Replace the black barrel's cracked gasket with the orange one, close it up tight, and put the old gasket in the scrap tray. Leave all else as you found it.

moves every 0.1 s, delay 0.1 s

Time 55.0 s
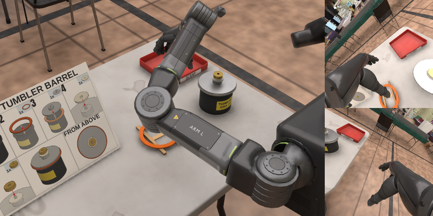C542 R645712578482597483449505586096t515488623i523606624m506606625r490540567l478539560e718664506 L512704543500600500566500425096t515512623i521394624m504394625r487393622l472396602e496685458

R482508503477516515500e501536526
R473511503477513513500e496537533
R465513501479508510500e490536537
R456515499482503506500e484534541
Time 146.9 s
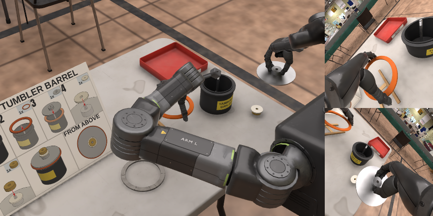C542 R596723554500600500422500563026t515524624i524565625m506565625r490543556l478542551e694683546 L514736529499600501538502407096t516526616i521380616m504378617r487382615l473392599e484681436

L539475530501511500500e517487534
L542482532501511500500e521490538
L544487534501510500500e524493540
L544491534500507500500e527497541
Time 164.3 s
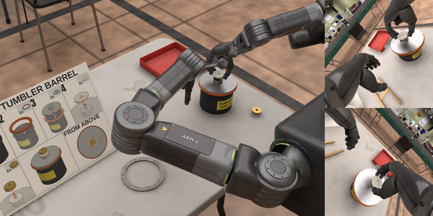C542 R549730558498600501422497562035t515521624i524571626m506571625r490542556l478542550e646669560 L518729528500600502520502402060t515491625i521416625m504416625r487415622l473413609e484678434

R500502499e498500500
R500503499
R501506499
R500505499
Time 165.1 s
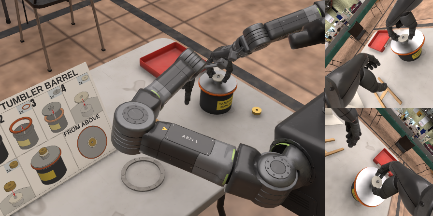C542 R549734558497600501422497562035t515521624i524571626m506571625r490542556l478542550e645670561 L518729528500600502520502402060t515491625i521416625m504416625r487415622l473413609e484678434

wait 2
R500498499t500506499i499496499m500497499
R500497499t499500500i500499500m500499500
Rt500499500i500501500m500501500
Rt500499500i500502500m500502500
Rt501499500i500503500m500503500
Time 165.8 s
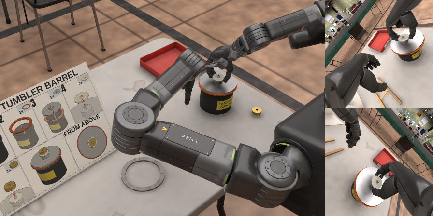C542 R549733558498600501422497562038t514519624i524572626m506572625r490542556l478542550e645670561 L518729528500600502520502402060t515491625i521416625m504416625r487415622l473413609e484678434

Rt500498500i500503500m500503500
Rt500494500i500507500m500507500r500500503l500498503
Rt500496500r500499503l500499503
Rm500504500r500498507l501498506
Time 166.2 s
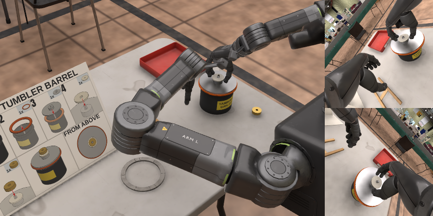C542 R549733558498600501422497562049t515515625i524579626m506579626r490542558l478541553e645670560 L518729528500600502520502402060t515491625i521416625m504416625r487415622l473413609e484678434

Rr500500504l501499503
R501496499i499500500r500499503
R501492499r500500502l500500502
R502486499
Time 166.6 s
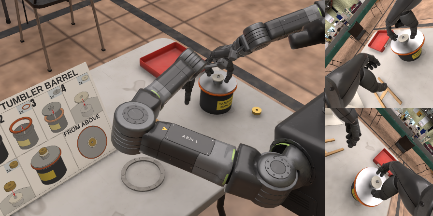C542 R549732558498600501422497562050t515514624i524580626m506580626r490541563l479540556e645669560 L518729528500600502520502402060t515491625i521416625m504416625r487415622l473413609e484678434

R505480498r500500502 L501499500501500500500
R513479495r500500502l500500502 L502501503506501500500
R525484492499500499500 L503504507512501500500
R536492488e533498496 L505507509517503500500
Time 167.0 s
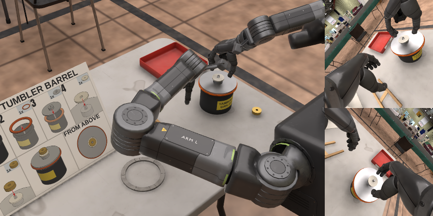C542 R554725556498600501422498562050t515514624i523580626m506580626r490541565l478539559e651667559 L518730530500600510519509402060t515491625i521416625m504416625r487415622l473413609e483680433

R544499486r500500501 L509508511522505500500
R547506484500500499500 L514507510525508500500
R546513485 L517504507525510501500
R540522487499500498500 L521502503524513501500
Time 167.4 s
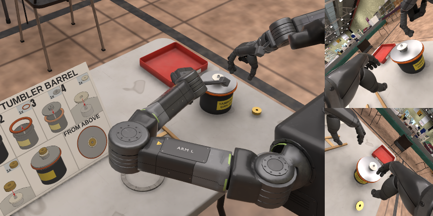C542 R572727551498600501422498562050t515514624i523580626m506580626r490541566l478540559e668671557 L523732536502592540509539409060t515491625i521416625m504416625r487415622l473413609e481693428

R534531489 L524501500523515501500
R526538490e519519497 L527500495522516500500
R519540492 L529498491521517500500
R512540495 L529500491519517499500
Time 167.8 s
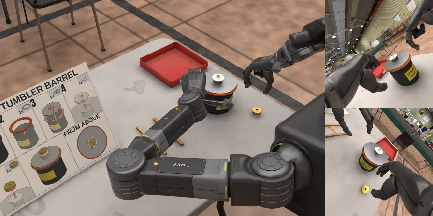C542 R583742547499600500422500562050t515514624i523580626m506580626r490541566l478540559e677679556 L534732535513576564490565424060t515491625i521416625m504416625r487415622l473413609e481710421

R506537497 L527503494515515499500
R502530499 L521509500511511500500
R501520499 L515514507507506500500
R500510499 L509515510
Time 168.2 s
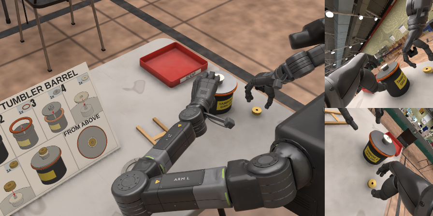C542 R584754546500600500422500562050t515514624i523580626m506580626r490541566l478540559e676685557 L543735536524565572480576438060t515491625i521416625m504416625r487415622l473413609e485724420

L505511508501501499500
R500500499 L502505505
hold
hold
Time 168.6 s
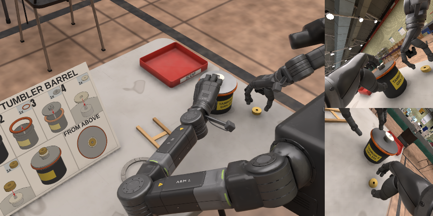C542 R584755546500600500422500562050t515514624i523580626m506580626r490541566l478540559e676685557 L545738538525564572480577439060t515491625i521416625m504416625r487415622l473413609e487728422

hold
L500503499
L500507499500500501500
L500512499
L500514499
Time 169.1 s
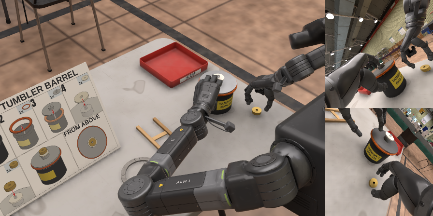C542 R584755546500600500422500562050t515514624i523580626m506580626r490541566l478540559e676685557 L545740538524565572479576439060t515491625i521416625m504416625r487415622l473413609e488730421

L500514501
L501512502
L502510503
L502512503
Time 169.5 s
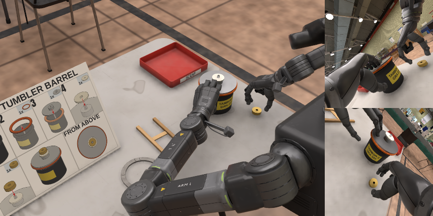C542 R584755546500600500422500562050t515514624i523580626m506580626r490541566l478540559e676685557 L545745539524564573479577440062t515491625i521414625m504414625r487415622l473413609e490734421

L501513504m500503500
L501513504i501504501m500505500
Li501506501m500507500
Li501508501m500508500r500502500
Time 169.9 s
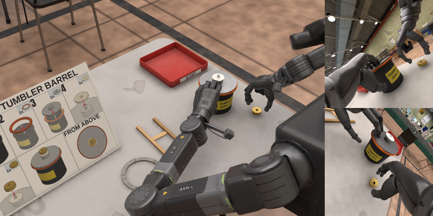C542 R584755546500600500422500562050t515514624i523580626m506580626r490541566l478540559e676685557 L545746540525562574479578441065t515491625i521410625m504410625r487413621l473413609e492737421

Lm500509501
Li500510500m500510500r501503500
Li500511500m500511500
L501512503i500511500m500512500
L501514503i500511500m500512500r500503501
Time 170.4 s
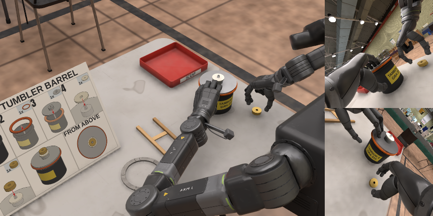C542 R584755546500600500422500562050t515514624i523580626m506580626r490541566l478540559e676685557 L545745540525562575479579442064t515491625i521412625m504412625r488415621l473413609e492737421

L501515503i500512500m500513500
hold
Li500513500m501514500
Lm501515499
Li500514500m501515499
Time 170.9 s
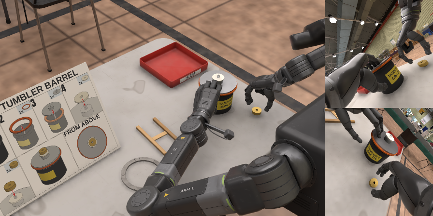C542 R584755546500600500422500562050t515514624i523580626m506580626r490541566l478540559e676685557 L545745540525561575479579443063t515491625i521413625m504412625r488415622l473413609e493738421

Li500514500m501516499
R500504502 L501516503i500514500r500502500
R500508503 L501517503i500515500m501517499
R500513503500500499500
R499514502e493501503
R499513501 Li500515499m501517498
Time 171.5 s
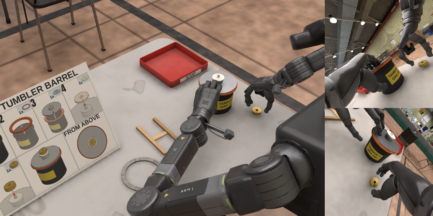C542 R585759546500600500422500562050t515514624i523580626m506580626r490541566l478540559e674686558 L545745540525561576479579443062t515491625i521414626m504413625r488416622l473413609e493738421

R499509502 Li500516499m501518498
hold
Lr500501499
Lm500519498
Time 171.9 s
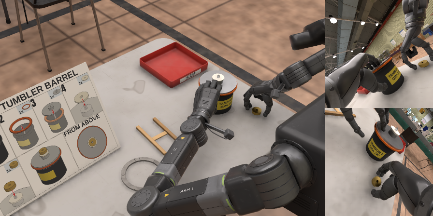C542 R584762547500600500422500562050t515514624i523580626m506580626r490541566l478540559e674687558 L545745540525561576479580443062t515491625i521415625m504414625r488416621l473413609e493738421

Rt500506500i500494500m500494500 Li499516499
Rt500511500i500488500m500488500 Lr500500501
Rt500512500i500487500m500488500 Lr500500501
Rt500511500i500486500m500487500 Li500516499m501520498
Rt500508500i500498500m500494500 Lm501520497
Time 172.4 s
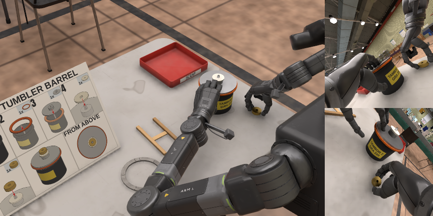C542 R585762547500600500422500562029t515524625i524569626m506568626r490541566l478540559e674687558 L545745540525561576479580443061t515491625i520415625m503414625r488416622l473413609e493738421

Rt500501499i500496498m500499499 Li500517499r500500499
Rt501507498i499495498m500499498r500500499
Rt502511497i499492498m500496498r500500497l501500498 Lm502520497r500499500
Rt502514496i499492498m500495498 Lm502520497
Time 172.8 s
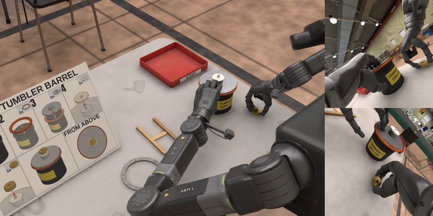C542 R585762547500600500422500562028t514524625i524567626m506566625r490541566l478540559e674687558 L545745540525561576479580443061t515491625i521415625m503414625r488416621l473413609e493738421

Rt502513497r500500497l501501497 Li501516499
Ri499491498r500500497 Lm501521497
Rl500500498 Li500517499
Rr500500497l500500498
